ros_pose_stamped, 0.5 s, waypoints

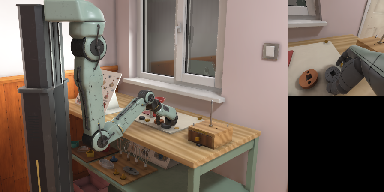R 395 408 39, -7 53 -85, 99 13 0, 45, tips 20 12 149, 19 100 150, 8 53 90, -14 48 79. Base. Camera 440 -1189 573, -11 97 -23, 99 11 0
pose: {position: {x: 0.3954, y: 0.4078, z: 0.0387}, orientation: {x: -0.633, y: -0.723, z: -0.181, w: 0.208}}
gripper: {position: 0.0452}
thumb: {thumb_x: 0.0197, thumb_y: 0.0120, thumb_z: 0.1486}
index: {index_x: 0.0192, index_y: 0.1000, index_z: 0.1500}
middle: {middle_x: 0.0080, middle_y: 0.0526, middle_z: 0.0900}
ring: {ring_x: -0.0137, ring_y: 0.0481, ring_z: 0.0794}
base: {forward: 0.0000, left: 0.0000, turn_left: 0.000}

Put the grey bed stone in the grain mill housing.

pose: {position: {x: 0.3944, y: 0.4133, z: 0.0291}, orientation: {x: -0.633, y: -0.723, z: -0.182, w: 0.209}}
gripper: {position: 0.0321}
thumb: {thumb_x: 0.0197, thumb_y: 0.0206, thumb_z: 0.1486}
index: {index_x: 0.0192, index_y: 0.0897, index_z: 0.1500}
middle: {middle_x: 0.0080, middle_y: 0.0526, middle_z: 0.0893}
ring: {ring_x: -0.0137, ring_y: 0.0481, ring_z: 0.0802}
